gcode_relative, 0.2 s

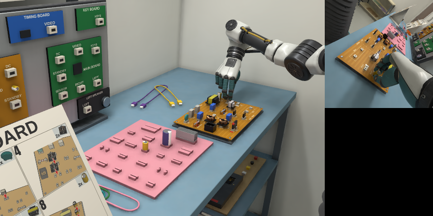R 399 -607 41, 2 4 -100, 28 96 5, 6, tips 15 35 124, 24 56 125, 6 55 125, -10 43 56, -22 41 51. Base. Camera 420 589 489, 17 -90 -40, -98 -20 3

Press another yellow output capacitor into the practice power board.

G91 G1 X0.0 Y0.3 Z-2.5 A0.0 B0.0 C0.0 S0.0
